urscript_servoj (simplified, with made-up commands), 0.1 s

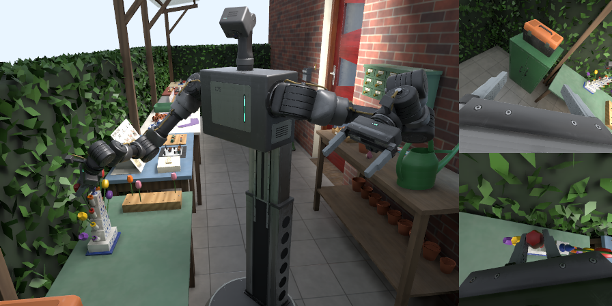R joints 34 27 -34 97 0 -107 -145, 615 -364 352, 36 -52 -77, -31 -85 43, 30. L joints 110 136 -66 138 -65 27 -80, 251 524 618, 81 -23 -54, -21 -97 10, 110. Torso joints 930. Base. Camera 900 811 890, -64 -68 -35, -72 69 -2
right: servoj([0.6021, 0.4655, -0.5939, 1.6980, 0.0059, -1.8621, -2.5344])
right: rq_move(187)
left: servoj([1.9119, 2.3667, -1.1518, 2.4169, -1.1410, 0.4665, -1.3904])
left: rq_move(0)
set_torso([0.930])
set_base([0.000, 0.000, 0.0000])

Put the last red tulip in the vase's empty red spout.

right: servoj([0.5860, 0.4720, -0.5958, 1.6938, 0.0067, -1.8423, -2.5261])
right: rq_move(254)
left: servoj([1.9119, 2.3663, -1.1529, 2.4157, -1.1411, 0.4660, -1.3914])
set_base([0.000, 0.000, -0.0004])
